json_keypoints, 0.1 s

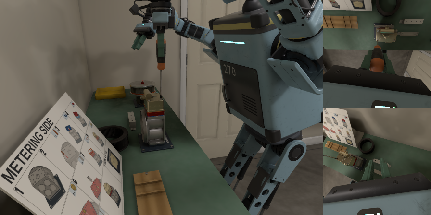R 466 -282 1212, 54 35 -76, 54 -84 0, 20. L 410 26 1210, 1 -1 -100, -21 -98 1, 29. Base. Camera 556 734 1276, -19 -92 -35, -98 21 -3
{"right": {"points": [400.8, -323.4, 1304.1, 455.2, -265.0, 1212.3, 476.5, -298.4, 1212.3]}, "left": {"points": [408.1, 26.7, 1330.2, 404.6, 1.7, 1210.3, 414.8, 49.5, 1210.0]}, "base": [0.0, 0.0, 0.000]}

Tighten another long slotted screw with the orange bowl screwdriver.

{"right": {"points": [401.1, -323.4, 1304.3, 455.6, -265.1, 1212.6, 476.8, -298.4, 1212.5]}, "left": {"points": [409.1, 27.4, 1327.2, 400.4, 14.2, 1207.2, 420.3, 38.0, 1207.2]}, "base": [0.1, 0.0, 0.000]}
